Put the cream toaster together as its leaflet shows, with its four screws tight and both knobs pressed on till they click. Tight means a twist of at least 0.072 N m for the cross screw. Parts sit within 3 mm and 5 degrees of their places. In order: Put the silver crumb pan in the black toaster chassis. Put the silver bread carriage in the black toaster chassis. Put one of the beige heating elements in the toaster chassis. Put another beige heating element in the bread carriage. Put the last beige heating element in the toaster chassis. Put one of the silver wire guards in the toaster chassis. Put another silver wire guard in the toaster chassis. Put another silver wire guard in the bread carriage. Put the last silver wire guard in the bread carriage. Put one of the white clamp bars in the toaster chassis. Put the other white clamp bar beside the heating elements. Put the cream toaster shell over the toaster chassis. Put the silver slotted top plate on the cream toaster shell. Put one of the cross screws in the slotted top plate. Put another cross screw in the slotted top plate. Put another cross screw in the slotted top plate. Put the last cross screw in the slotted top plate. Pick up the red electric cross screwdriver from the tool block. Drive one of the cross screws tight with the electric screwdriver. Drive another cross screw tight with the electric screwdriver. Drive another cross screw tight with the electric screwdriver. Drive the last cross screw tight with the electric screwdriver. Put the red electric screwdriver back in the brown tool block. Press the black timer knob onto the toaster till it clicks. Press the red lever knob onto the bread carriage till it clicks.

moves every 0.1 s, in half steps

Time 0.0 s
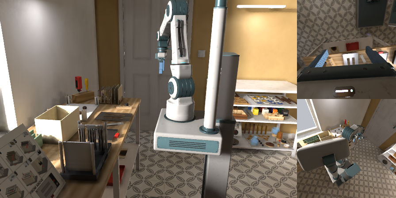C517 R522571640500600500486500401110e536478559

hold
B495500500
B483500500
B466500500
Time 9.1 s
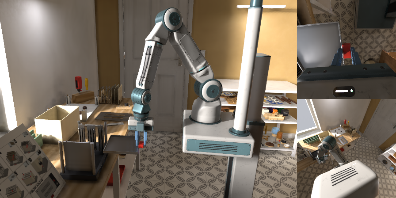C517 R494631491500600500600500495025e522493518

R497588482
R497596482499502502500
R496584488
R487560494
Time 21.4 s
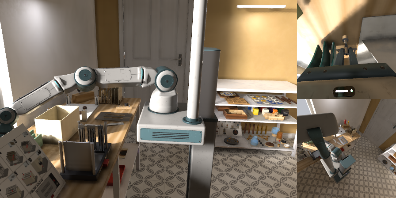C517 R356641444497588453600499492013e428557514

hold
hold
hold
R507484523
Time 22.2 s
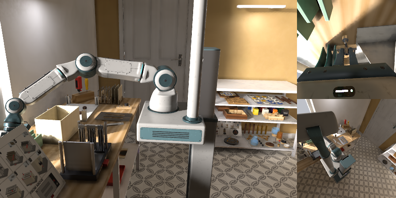C517 R359633459496588453600500492013e427541529

R529436615
R529434618
R529434615500498500500
R529436615
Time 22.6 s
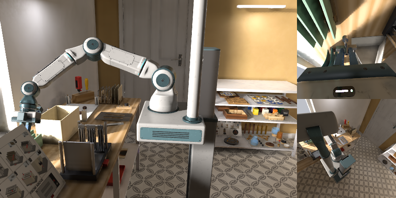C517 R365620482497588452600500493013e433524549

R531438615498496499500
R543440611
R562444604
R585452587
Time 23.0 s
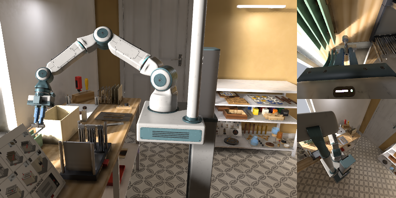C517 R374608505497588452600500494013e444511566

R604462571
R618476549
R628488529
R633496514
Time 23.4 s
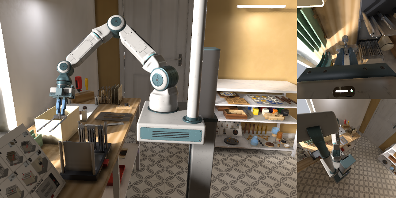C517 R397603516497588452600500494013e460497576

R635500508
R634502505
R627504505
R597514505
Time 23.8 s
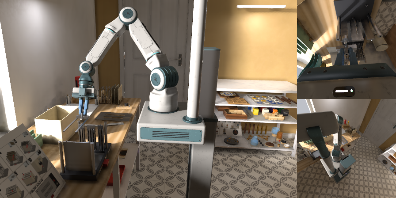C517 R421603517497588452600500494013e475487580

R560524503
R526520500
hold
R501500498
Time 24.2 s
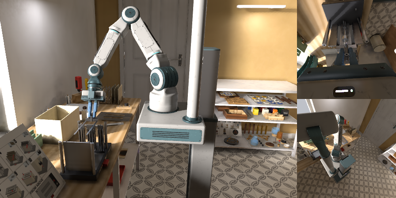C517 R432606517498588452600500495013e477487581

R500500500
R500502500
R497514501
R496526500
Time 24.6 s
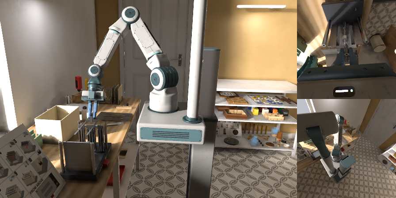C517 R432607517498588452600500495013e476488581

R494534498
R497534501
R500532500
R500528500
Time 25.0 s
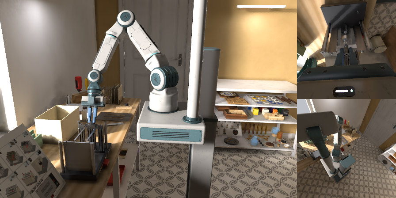C517 R431615517498588452600500495013e470492582

R500526500
R500522500
R500514500
hold
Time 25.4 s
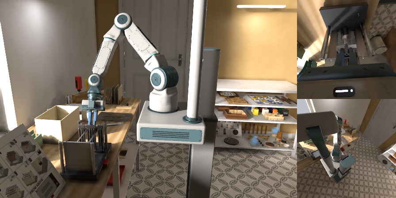C517 R431619517498588452600500495013e467495583

hold
hold
R501516498
R501534498
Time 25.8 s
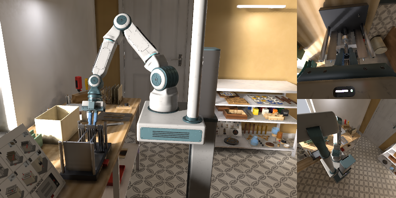C517 R431621517497588452600500495013e466496583

R500546500
R500544500
R500536500
R501528498
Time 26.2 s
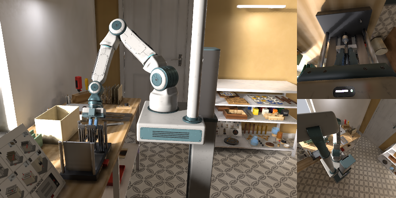C517 R431629517498588452600500495013e460503584

hold
R501506498
hold
hold
R500502500500498500514
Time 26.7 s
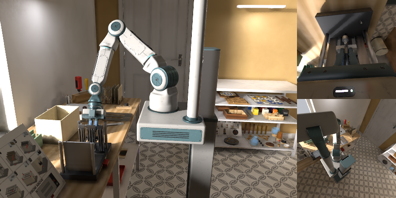C517 R431631517497588452600500495013e458504584

R500502500500498500513
hold
hold
hold
hold
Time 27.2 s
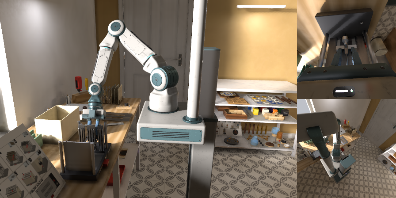C517 R431631517498588452600500496026e458504584

R501478510
R500456522
R501436532500502500500
R503424533
